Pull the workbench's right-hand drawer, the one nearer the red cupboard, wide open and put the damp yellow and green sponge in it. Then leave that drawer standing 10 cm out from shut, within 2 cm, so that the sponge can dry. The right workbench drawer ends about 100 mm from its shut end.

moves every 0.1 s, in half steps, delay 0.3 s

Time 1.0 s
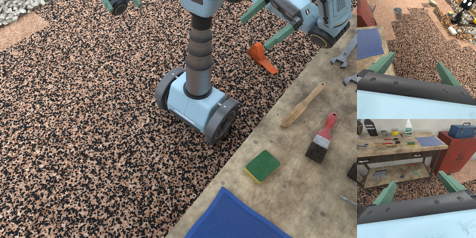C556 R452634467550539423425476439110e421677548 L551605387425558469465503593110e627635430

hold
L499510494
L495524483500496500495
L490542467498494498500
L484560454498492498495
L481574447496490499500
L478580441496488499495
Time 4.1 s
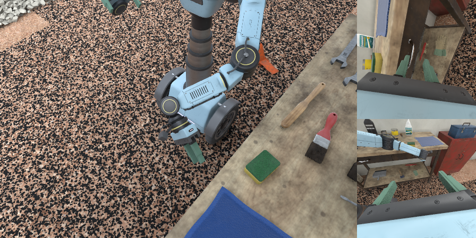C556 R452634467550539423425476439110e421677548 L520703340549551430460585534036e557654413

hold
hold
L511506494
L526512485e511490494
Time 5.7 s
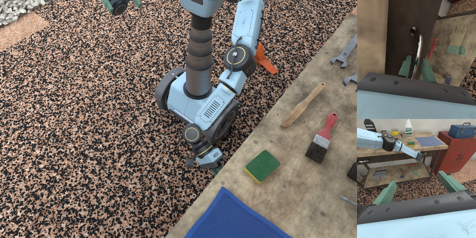C556 R452634467550539423425476439110e421677548 L544716326556545431466589531021e555654414

L498502500
L488502512
L472502525
L447502548
L425502570
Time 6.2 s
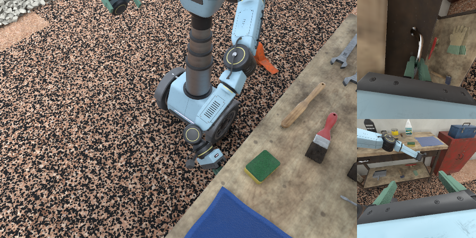C556 R452634467550539423425475439110e421677548 L544716325556545431467589531012e554654414

L411502582500500502500
L420502577
L427502569
L429502569501502504500
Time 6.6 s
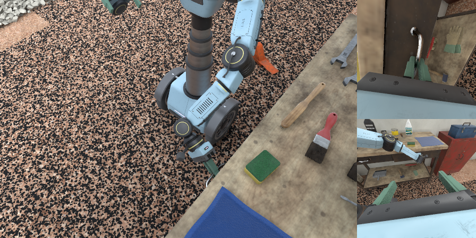C556 R452634467550539423425476439110e421677548 L534716335556545430467589531012e553653414

L423502574501504506500
L424500576
L424500576499502506500
L426500576499504506500
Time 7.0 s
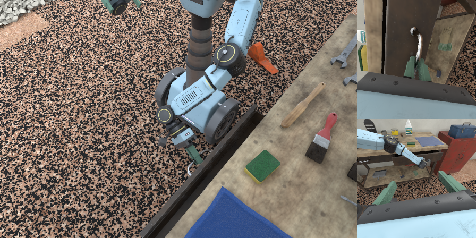C556 R452634467550540423425476439110e421677548 L518716348555545430467589532011e546654416

L426500578
L426500578499502504500
L426502578499502506500
L426502580499502506500
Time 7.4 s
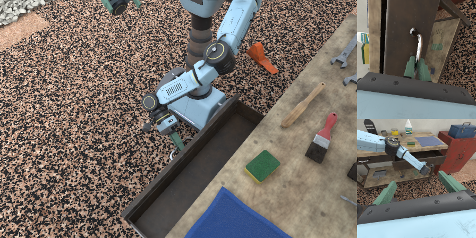C556 R452634467550540423425476439110e421677548 L502716362551547428466588533011e538655420

L426502580501502506500
L426502580
L430502575
L437502570499498506500
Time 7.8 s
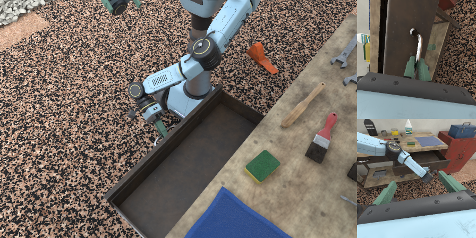C556 R452634467550540423425476439110e421677548 L486716376549548427465587533012e526656428

L451502555
L468502540
L486502523
L494502515
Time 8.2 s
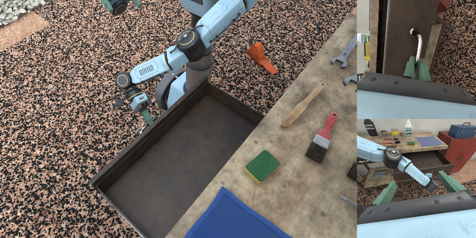C556 R452634467550540423425476439110e421677548 L472716388548549427463587533012e513658441

hold
L498502511500498502500
hold
L500502510
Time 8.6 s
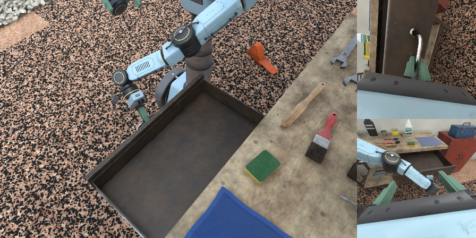C556 R452634467550540423425476439110e421677548 L469716390548549427463587533012e508658448

hold
hold
L498502513500498502524
L496500515
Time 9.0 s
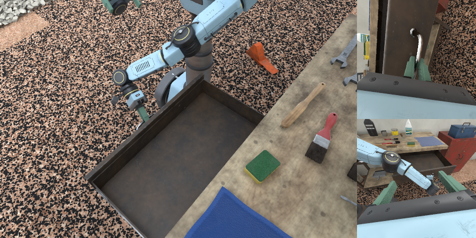C556 R452634467550540423425476439110e421677548 L469716390548549427462586534012e508658448

L490490522
L484480523498498502509
L481468521499498506500e494476489
L484456511498498511509e502462467
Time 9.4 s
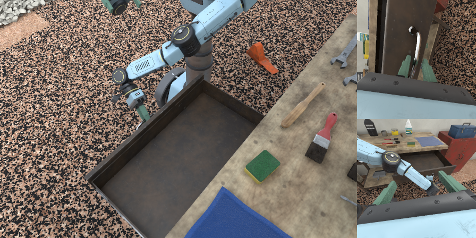C556 R452634467550539423425476439110e421677548 L468716393548550427462586534035e508658448

L493440485496494521500e518444440
L502432463496490533513e537434421
L511422447493488544500
L520416442492488550513
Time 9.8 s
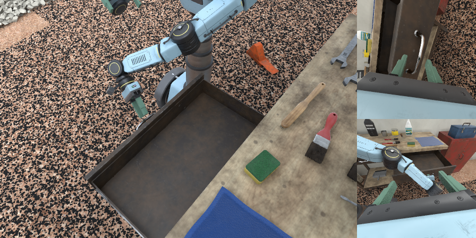C556 R452634467550539423425476439110e421677548 L464708396545551427456584532048e508653445

L530416438493488554500
L539422434493486554509
L552432436492482546500
L564438438490478538505
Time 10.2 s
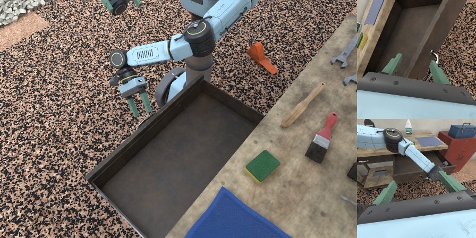C556 R452634467550539423425476439110e421677548 L469689383529562427424561522073e525636422

L577446438488474526500
L587454440487470518504e569474474
L592464444488468514500e563474479
L596472447490468514504
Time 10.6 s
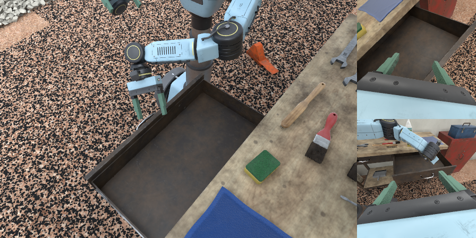C556 R452634467550539423425476439110e421677548 L480677371521564426408538507087e540631413

L601480450490470514500
L601484452490470512504
L602490456490472512500
L602494458490474512511
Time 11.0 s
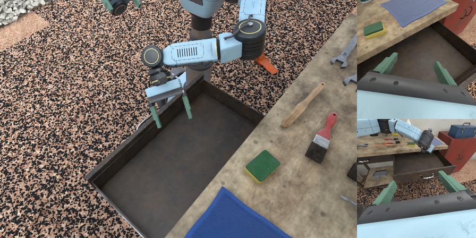C556 R452634467550539423425476439110e421677548 L501669359531561427405527482095e556626408

L607500459492474512500
L605502460492476510500
L605506462492476510500
L603506464492476512500e564496509
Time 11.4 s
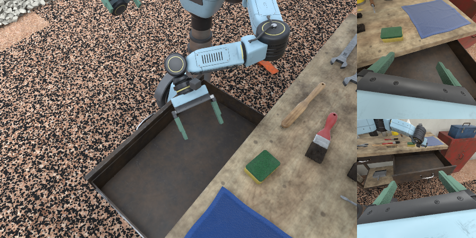C556 R452634467550539423425476439110e421677548 L524667350540559430409516461110e572626407

L598506467492476512500
L586504471492478510500
L563506479493484507500
L538504487497492505500
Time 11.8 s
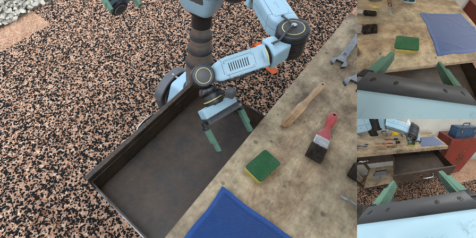C556 R452634467550539423425476439110e421677548 L547668342548558434417505444110e587627408

L517502495498496500500
hold
L500500500500500500500
hold
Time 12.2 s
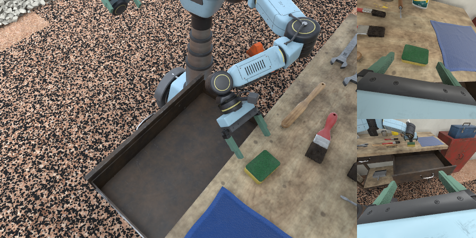C556 R452634467550539423425476439110e421677548 L560669338551558437423499436110e595627410

L502502498
L508512486
L514524477
L521536468502502498500
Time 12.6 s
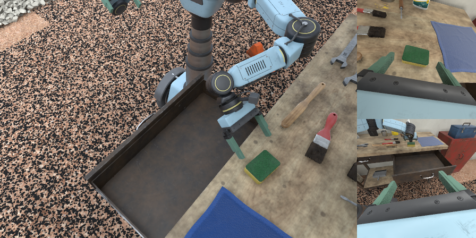C556 R452634467550539423425476439110e421677548 L560669338552558437423499436110e595627410

L524544463
L523546468
L518544475
L513538482
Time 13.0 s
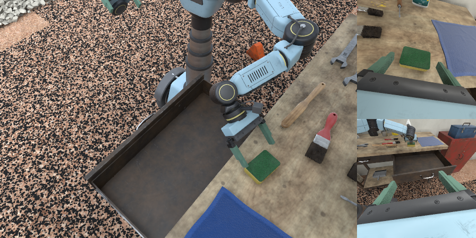C556 R452634467550539423425476439110e421677548 L564675333552557437423500437110e595629410

L510528486500500500477
L507514493
L504504497
hold
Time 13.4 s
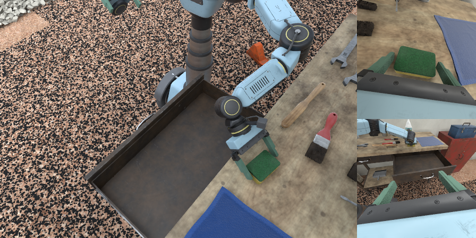C556 R452634467550539423425476439110e421677548 L568684327552557437423500437110e593633410

L500502500500500500497
hold
hold
hold
hold
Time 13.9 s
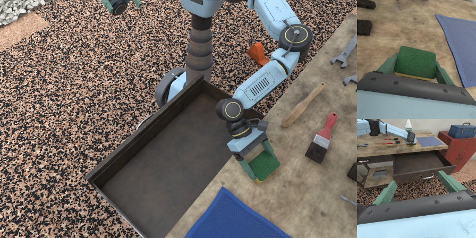C556 R452634467550539423425476439110e421677548 L568685327552557437423500437087e593633410

L498482502
L492460503500502500500
L477442506
L455436512500506500500
L427452511500518500500
L404474510500528500500e472486493
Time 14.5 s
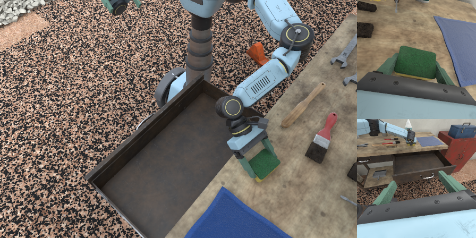C556 R452634467550539423425476439110e421677548 L567682327552557436422500437087e593632410

L388490509500532500500e462490492
L384500510500532500500e454500492
L382504510498534500500e452500492
L384504510498534500500e448502493
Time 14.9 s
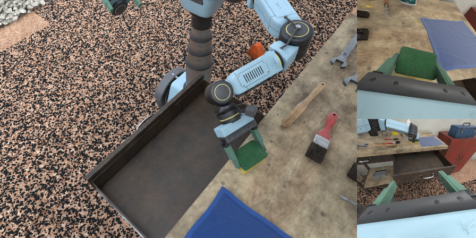C556 R452634467550539423425476439110e421677548 L553671329543558431415500447087e590628409

L382502510500534500500
L382504510500534502500
L384508512500534502500
L386512512500536500500
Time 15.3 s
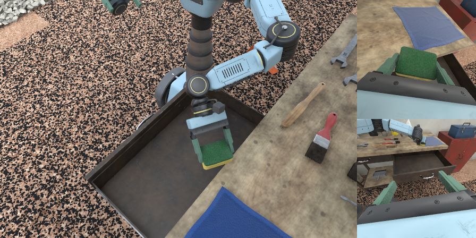C556 R452634467550539423425475439110e421677548 L527672331525557422405500470087e579628407

L390522511500538500500
L400536511500538502500
L417552510500538502500
L431564510500538500500e475524506
